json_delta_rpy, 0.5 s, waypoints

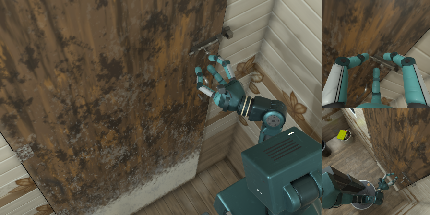R 208 492 1339, 0 100 0, 100 0 0, 42, tips 0 -29 153, 25 14 153, -25 14 153. Camera -320 -106 2506, 25 41 -87, 86 -52 0

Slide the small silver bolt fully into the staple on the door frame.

{"arm": {"position": {"x": 8.9, "y": 16.2, "z": -16.1}, "rotation": {"roll": -0.1, "pitch": 0.0, "yaw": 0.0}, "grip": 0.16, "thumb": {"thumb_x": 0.0, "thumb_y": 10.6, "thumb_z": 0.0}, "index": {"index_x": -8.3, "index_y": -4.9, "index_z": 0.1}, "middle": {"middle_x": 8.4, "middle_y": -4.9, "middle_z": 0.1}}}
